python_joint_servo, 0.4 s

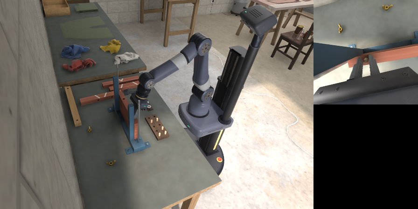R joints -6 23 87 -1 50 0, 556 50 950, 34 3 -94, 10 -99 1, 19. Torso joints 400. Base. Camera 841 846 1789, -35 -66 -67, -91 41 7
arm.servo_j([-0.103, 0.403, 1.512, -0.010, 0.878, 0.007])
arm.gripper.move(0.019)
torso.move(0.400)
base.move(0.000, 0.000, 0.000)

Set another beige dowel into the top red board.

arm.servo_j([-0.101, 0.399, 1.509, -0.009, 0.884, 0.004])
arm.gripper.move(0.028)
